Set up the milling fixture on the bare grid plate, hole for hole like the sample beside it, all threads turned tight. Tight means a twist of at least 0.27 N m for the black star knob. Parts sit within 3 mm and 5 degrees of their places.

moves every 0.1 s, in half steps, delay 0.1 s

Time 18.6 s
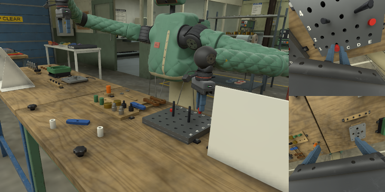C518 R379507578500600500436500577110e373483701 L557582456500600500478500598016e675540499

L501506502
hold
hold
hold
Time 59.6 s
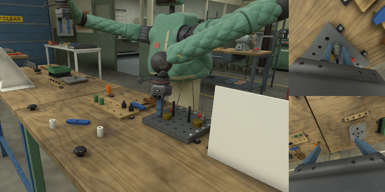C518 R379507578500600500436500577110e373483701 L514583458500600500529500596030e629475472

L476416520
L454426539e451456497
L428448557500500500506
L412474569
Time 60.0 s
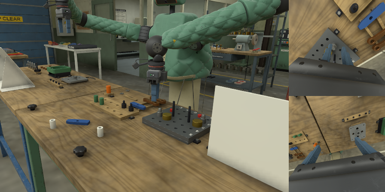C518 R379507578500600500436500577110e373483701 L505569465500600500529500596030e623467473

L405496573
L405512575
L409526574
L417544568
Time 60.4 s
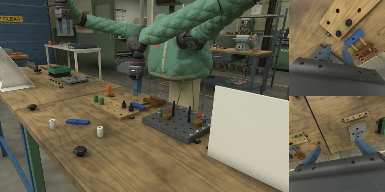C518 R379507578500600500436500577110e373483701 L485571478500600500529500596036e598457471

L430560557
L451574541
L474568520
L492550508
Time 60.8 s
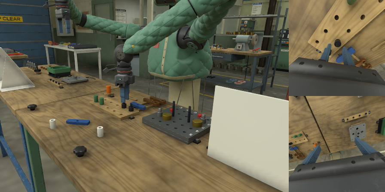C518 R379507578500600500436500577110e373483701 L474585487500600500529500596036e578459470

L501528502
L504510501e488522492
Le489518493
hold
